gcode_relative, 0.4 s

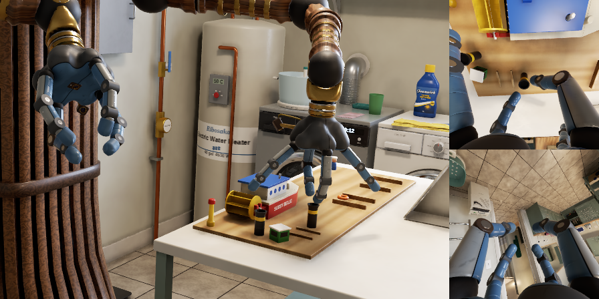R 566 -543 278, 63 -39 -67, 74 3 68, 56, tips 0 -38 179, 38 0 179, 0 38 179, -38 0 179. L 710 47 89, 0 0 -100, -66 75 0, 36, tips 0 31 178, 144 0 159, 0 -24 177, -145 0 158. Base. Camera 1259 -1305 498, -49 84 -22, 86 52 6

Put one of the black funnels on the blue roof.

T1 G91 G1 X0.0 Y0.0 Z0.0 A0.0 B0.0 C0.0 S56.3
T2 G91 G1 X-0.4 Y-0.3 Z-18.6 A0.0 B0.0 C0.0 S34.2
T2 M100 (thumb) 0.0 -3.0 0.0
T2 M100 (index) 0.1 0.0 1.1
T2 M100 (middle) 0.0 4.1 -1.2
T2 M100 (ring) 0.1 0.0 0.4
